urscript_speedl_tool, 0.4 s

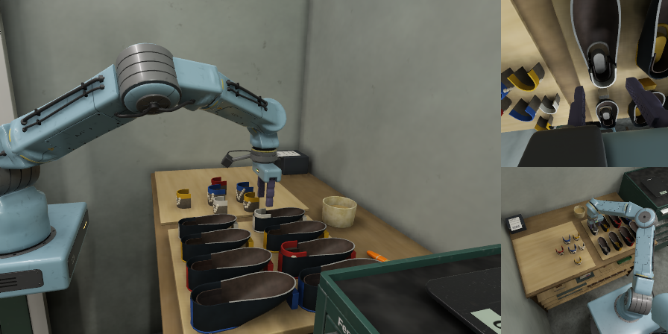R 39 312 834, -1 100 -1, 28 0 -96, 56. Camera 416, 1 28 96, 100 -3 0

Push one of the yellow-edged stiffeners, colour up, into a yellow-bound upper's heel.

speedl(in_tool([0.018, -0.183, -0.002, -0.02, -0.01, -0.02]), a=5)
rq_move(58)
